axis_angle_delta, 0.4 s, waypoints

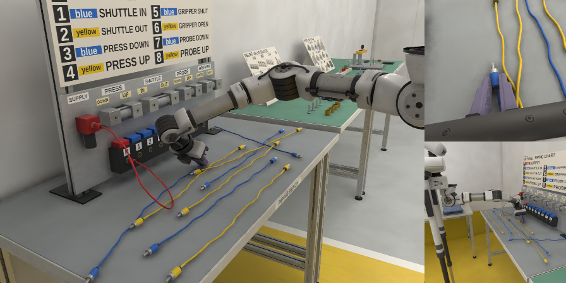R 865 -54 21, -2 -71 -70, -100 2 0, 14. Base. Camera 231 880 488, 50 -80 -33, -85 -53 -3

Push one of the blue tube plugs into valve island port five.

position: 0.7 -0.6 2.7; rotation: 0.01 0.00 1.00 9.0; gripper: 0.0
base: 0.0 0.0 0.0
